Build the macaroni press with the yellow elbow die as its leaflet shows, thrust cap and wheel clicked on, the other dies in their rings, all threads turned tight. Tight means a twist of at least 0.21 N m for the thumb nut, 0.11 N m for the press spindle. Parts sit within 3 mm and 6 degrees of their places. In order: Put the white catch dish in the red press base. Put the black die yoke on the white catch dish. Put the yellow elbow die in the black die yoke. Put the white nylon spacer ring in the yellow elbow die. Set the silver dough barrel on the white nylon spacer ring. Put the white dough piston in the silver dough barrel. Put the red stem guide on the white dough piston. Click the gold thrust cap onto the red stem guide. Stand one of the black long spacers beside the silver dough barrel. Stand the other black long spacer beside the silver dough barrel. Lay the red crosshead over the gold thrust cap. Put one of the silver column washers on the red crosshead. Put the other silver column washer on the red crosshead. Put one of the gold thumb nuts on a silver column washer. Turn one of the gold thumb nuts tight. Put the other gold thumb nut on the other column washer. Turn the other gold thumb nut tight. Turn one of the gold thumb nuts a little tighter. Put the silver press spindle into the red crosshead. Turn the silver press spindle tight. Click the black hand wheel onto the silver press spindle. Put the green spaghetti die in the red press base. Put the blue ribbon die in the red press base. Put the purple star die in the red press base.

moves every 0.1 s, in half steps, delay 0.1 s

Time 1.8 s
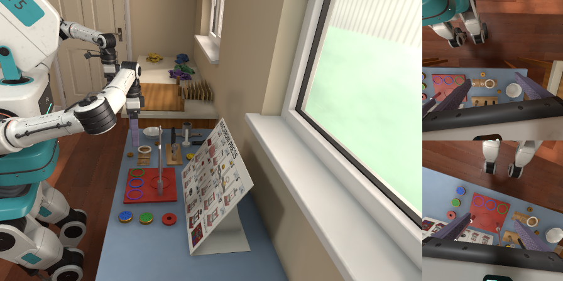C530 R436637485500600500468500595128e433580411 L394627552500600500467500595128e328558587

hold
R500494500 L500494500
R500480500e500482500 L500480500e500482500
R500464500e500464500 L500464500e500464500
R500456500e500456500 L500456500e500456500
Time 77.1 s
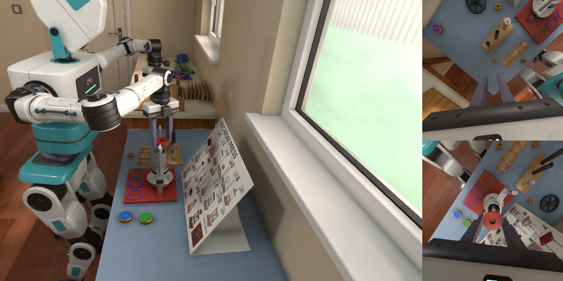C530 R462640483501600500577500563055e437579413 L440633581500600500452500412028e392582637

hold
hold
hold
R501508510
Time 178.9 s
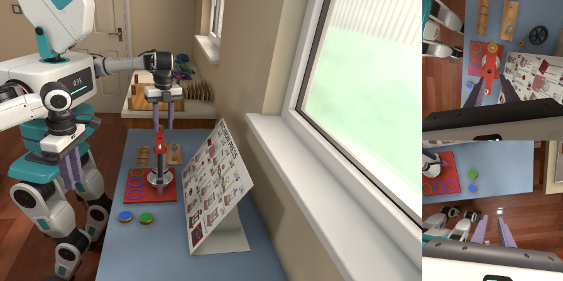C530 R414633403500600500491500400029e352587366 L466626485500600500587500550043e444578554

L533518545500436500500
L537522550500420500503
L534524550500414500500
L533528548500412500500
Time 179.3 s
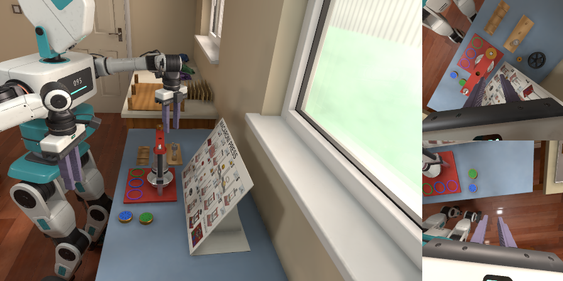C530 R414633403500600500491500400029e352587366 L474631495500600500547500588047e445581563

L532532547500410500500
L532534544500410500500
L530536542500410500500
L529538541500410500503
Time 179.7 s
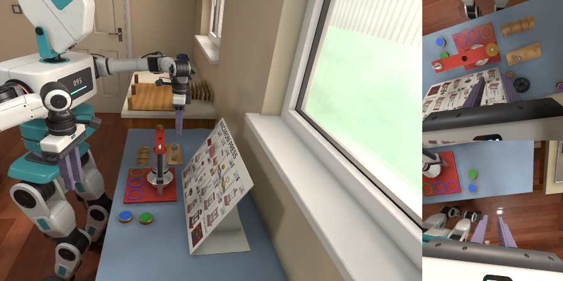C530 R414633403500600500491500400029e352587366 L481639505500600500480500598046e445584570

L529538541500410500500
L530538542500410500500
L532538544500412500500
L532544547500412500500
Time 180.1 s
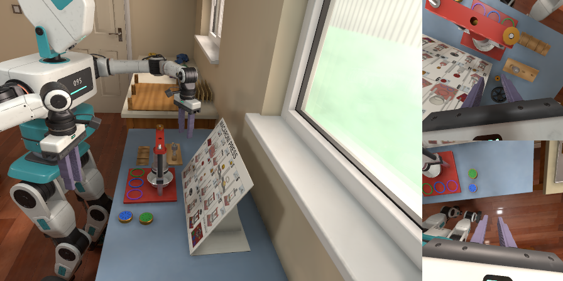C530 R414633403500600500491500400029e352587366 L487647515500600500422500563049e445588576

L533556548500416500500
L532572544499422498500
L525596536499440498500
L519614526500462500500
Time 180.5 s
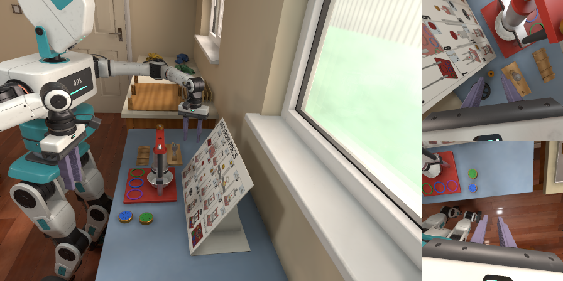C530 R414633403500600500491500400029e352587366 L494663524500600500401500511049e444596580

L515616521502474499500
L511606517500480497500
L508580509499486498500
L505550506
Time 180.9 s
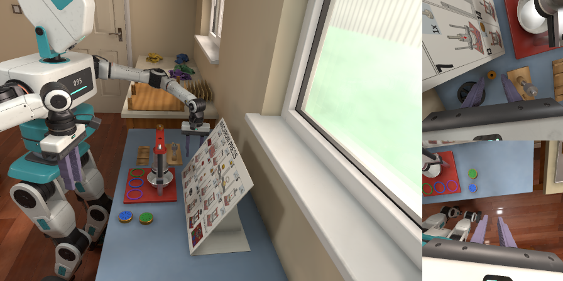C530 R414633403500600500491500400029e352587366 L496686528500600500400500494049e443607579

L503524503500498500500
hold
hold
hold
hold
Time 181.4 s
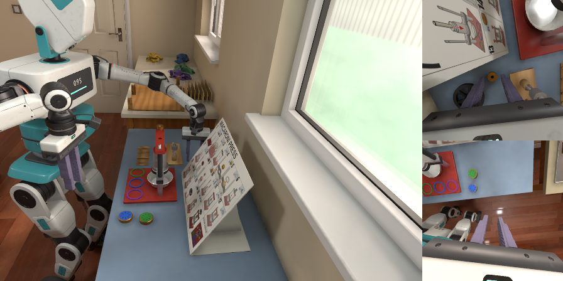C530 R414633403500600500491500400029e352587366 L497689528500600500400500493049e443608579

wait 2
L498500501
hold
L500500500
hold
L500502500500496500500
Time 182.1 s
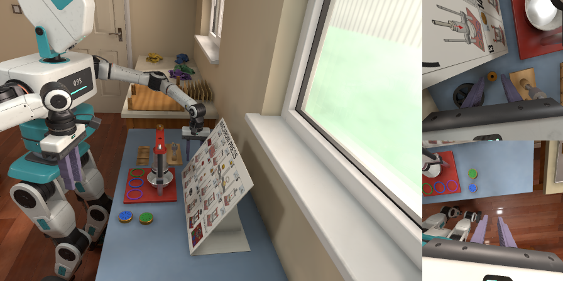C530 R414633403500600500491500400029e352587366 L497689528500600500400500493049e443608579

L500514500500474500500
L502528499500456500500
L502534499500468500500
L502532499502488499460
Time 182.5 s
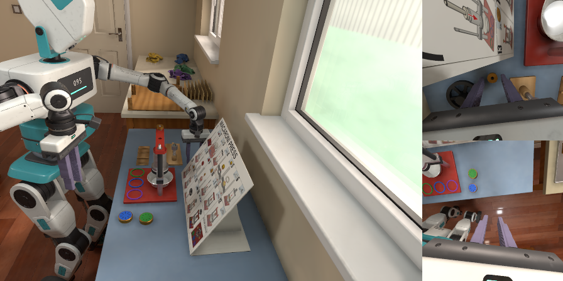C530 R414633403500600500491500400029e352587366 L497694528499600500404499472049e442611578

L500520500500498497460
L500506500499500498460
hold
L500500500500502500469
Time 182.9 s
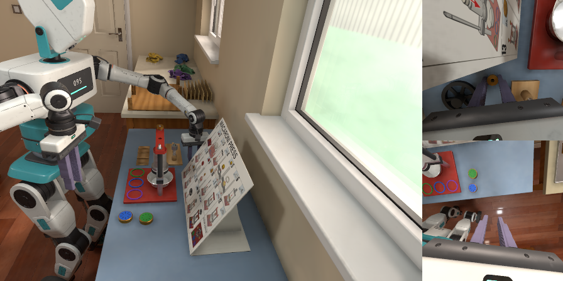C530 R414633403500600500491500400029e352587366 L497696528500600500404500470029e442612577

hold
L499500498500500500500
hold
hold
L500480500
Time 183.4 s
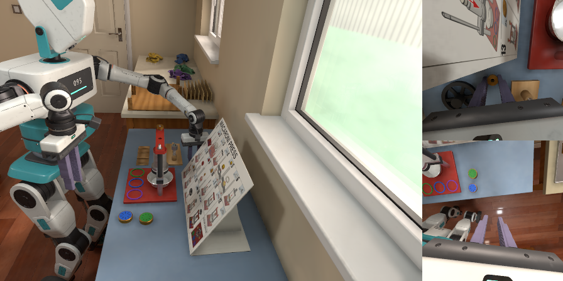C530 R414633403500600500491500400029e352587366 L497697528500600500404500471029e442612577

L500456500
L500424497500498500500
L495404491501494502500
L487392475501482502500
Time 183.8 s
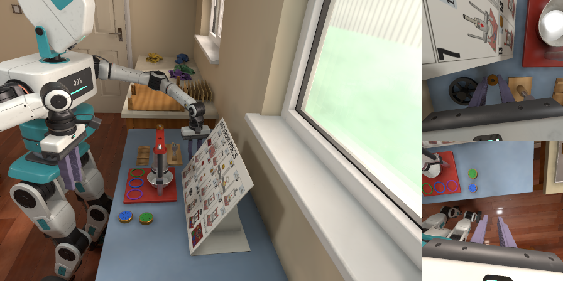C530 R414633403500600500491500400029e352587366 L496681527501600500405501469029e443605580

L475394458498468501500
L468402443500454500500e509452479
L462410433501442502500e510452465
L458416428501428502500
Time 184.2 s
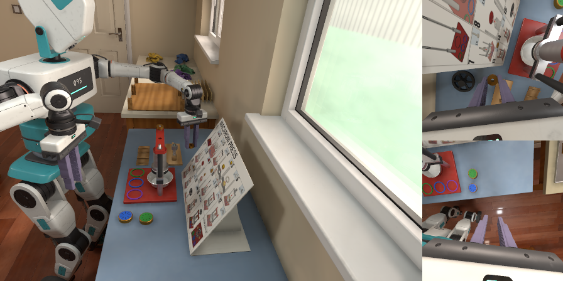C530 R414633403500600500491500400029e352587366 L490660516501600500420501439029e445594576

L457420424498418501500
L455422422498412501500
L455422422500408500500
L457424421500406500500
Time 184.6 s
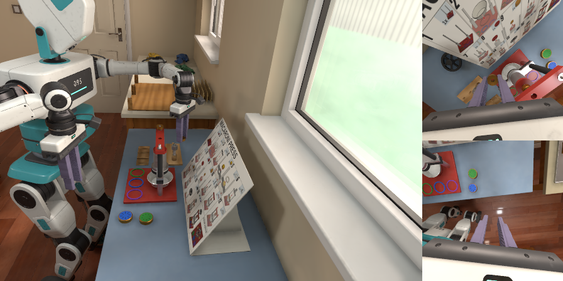C530 R414633403500600500491500400029e352588366 L480642499500600500474500403029e446586565

L457428421500406500500
L456442420500406500500
L452458418500406500500
L451476413500408500500
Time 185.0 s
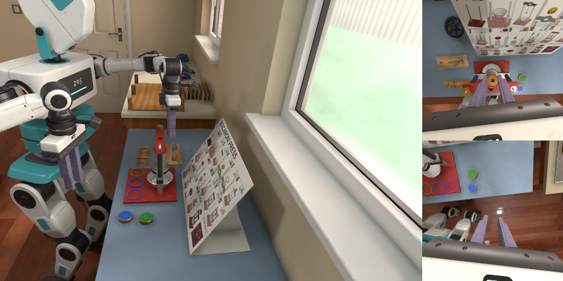C530 R414633403500600500491500400029e352588366 L470629481500600501544500410029e444578549

L453488414500416500500
L460498431500440500500
L474502454499464498500
L486502478497482500500
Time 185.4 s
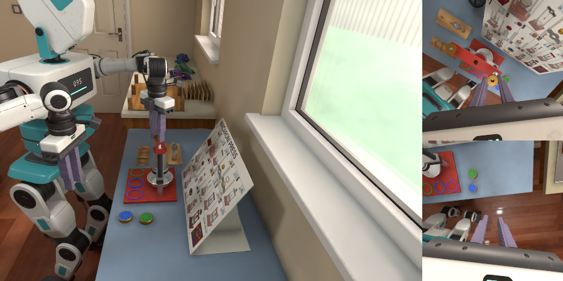C530 R414633403500600500491500400029e352588366 L462628466500600501580500440029e440576535

hold
hold
hold
L514506504
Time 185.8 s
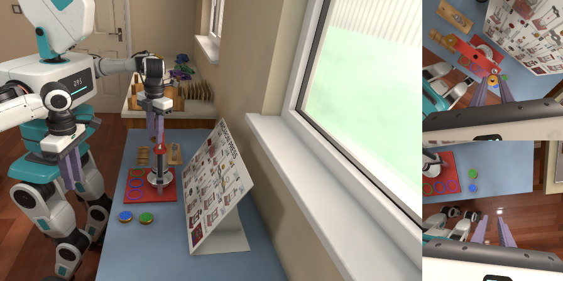C530 R414633403500600500491500400029e352588366 L461628465500600500581500442029e439576535

L523512509
L521514509
L511512504
L503512500
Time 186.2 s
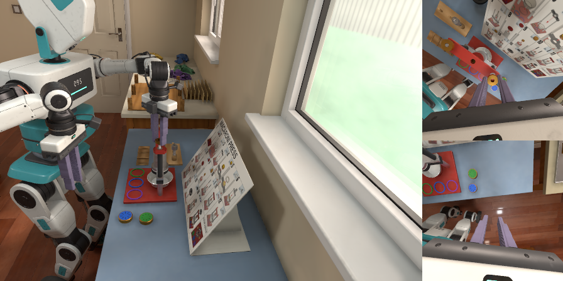C530 R414633403500600500491500400029e352588366 L465631466500600500581500442029e440577536

L500514500
L500516500
L500514500
hold
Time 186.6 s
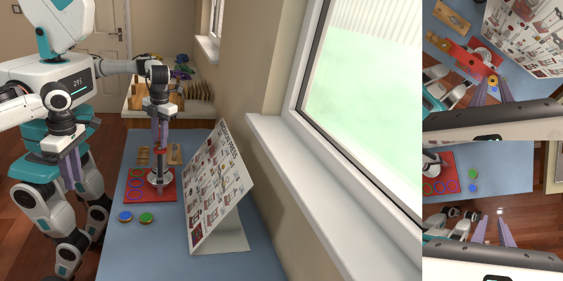C530 R414633403500600500491500400029e352588366 L465634466500600500581500442029e441579536

hold
L500502500500548500504
L500502500500596500500
L500502500500612500500
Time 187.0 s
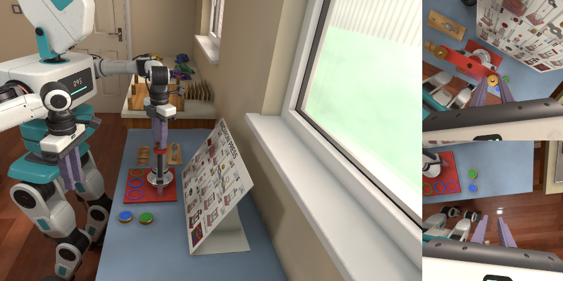C530 R414633403500600500491500400029e352588366 L465634466500600500556500417029e441579536

L500502500500612500500
L500502500500612500500
L500502500500614500500
L500502500500614500500
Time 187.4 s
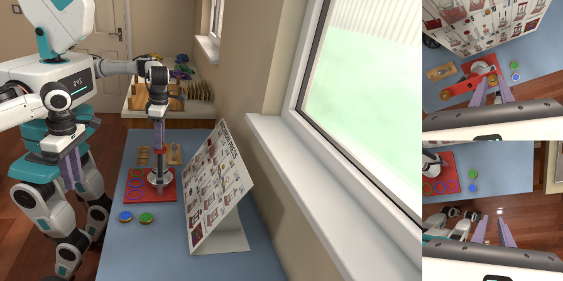C530 R414633403500600500491500400029e352588366 L465634467500600500474500403029e441580536

L502502499500612500500
L502502499500612500500
L502502499500614500500
L502502499500614500500
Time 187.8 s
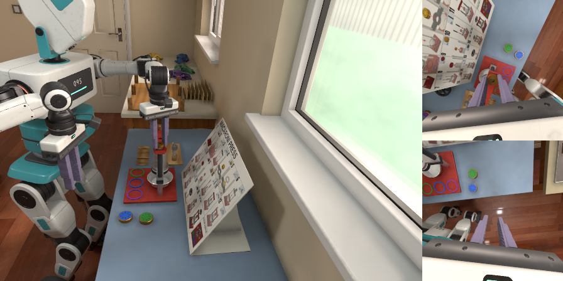C530 R414633403500600500491500400029e352588366 L465634467500600500410500457029e441580537

L502502499500614500500
L502502499500614500500
L502502499500612500500
L502502499500612500500
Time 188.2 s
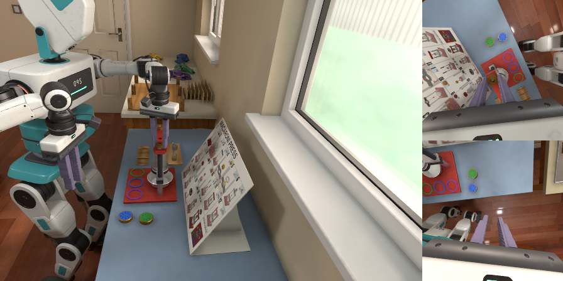C530 R414633403500600500491500400029e352588366 L465634467500600500409500540029e441581537

L502502499500614500500
L500502497500614500500
L500502497500612500500
L499502498500614500500
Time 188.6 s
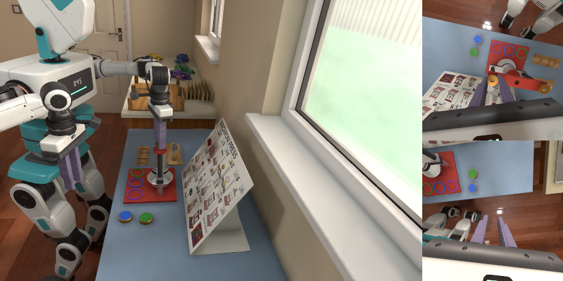C530 R414633403500600500491500400029e352588366 L465634467500600500471500596029e441581536

L499502498500614500500
L499502498500614500500
L499502498500614500500
L499502498500612500500
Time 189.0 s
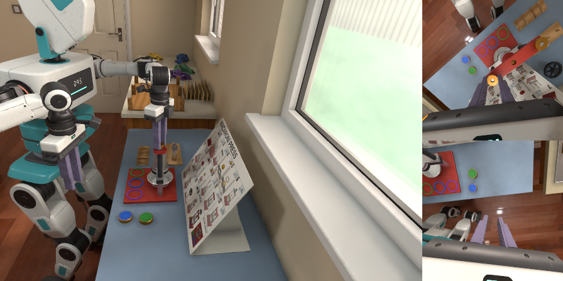C530 R414633403500600500491500400029e352588366 L465634466500600500554500584029e441582536

L499502498500604500511
L500502500500566500500
L500502500500524500500
hold
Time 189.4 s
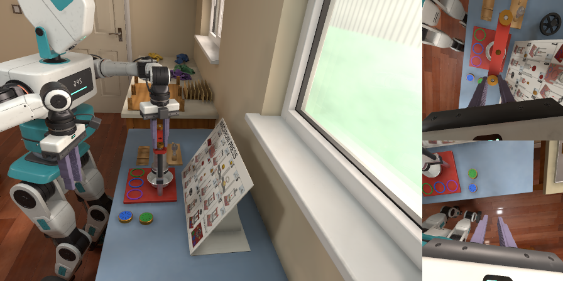C530 R414633403500600500491500400029e352588366 L465634466500600500588500547040e441582536

L500500500500492500500
L500500500500450500500
L500500500500404500500
L500498500500384500500
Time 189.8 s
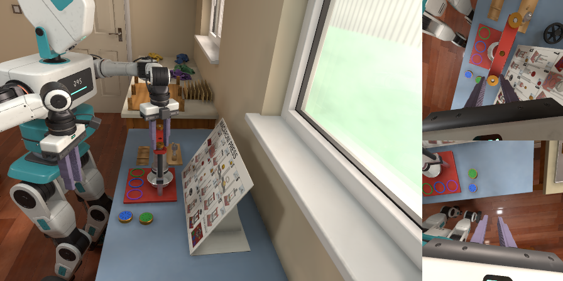C530 R414633403500600500491500400029e352588366 L465635466500600500565500576040e441582536

L500498500500382500500
L500500500500382500500
L500500500500382500500
L500500500500382500500
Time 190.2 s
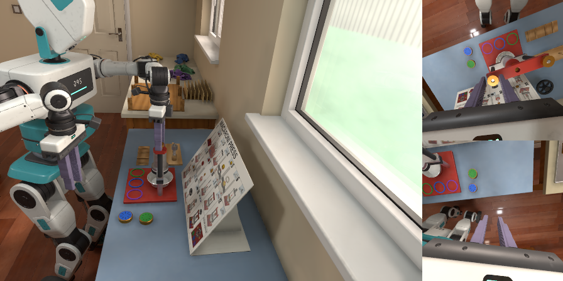C530 R414633403500600500491500400029e352588366 L465634466500600500481500598040e441581536

L500500500500382500500
L500500500500382500500
L500500500500382500500
L500500500500382500500e502508499
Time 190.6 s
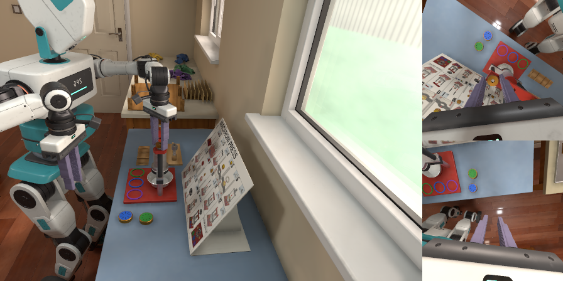C530 R414633403500600500491500400029e352588366 L465634466500600500411500546040e441580536

L500500500500382500500
L500502500500382500500
L500500500499382498500
L500500500499384498500
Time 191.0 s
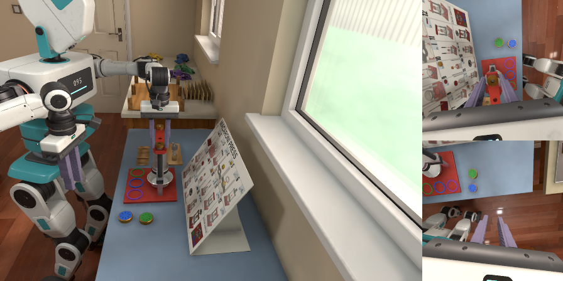C530 R414633403500600500491500400029e352587366 L465635466500600500409500459040e441581536

L500500500500384500500
L500500500500382500500
L500498500500382500500
L500500500500382500500
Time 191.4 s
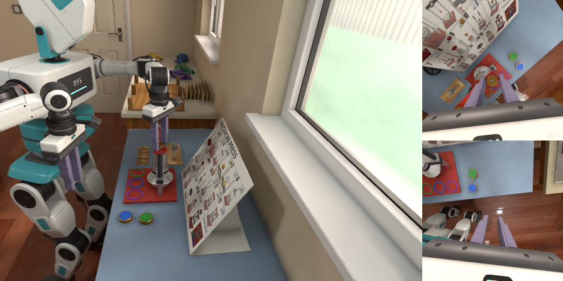C530 R414633403500600500491500400029e352587366 L465634466500600500474500403040e441580536

L500500500500382500500
L500500500500382500500
L500500500500382500500
L500500500500382500500
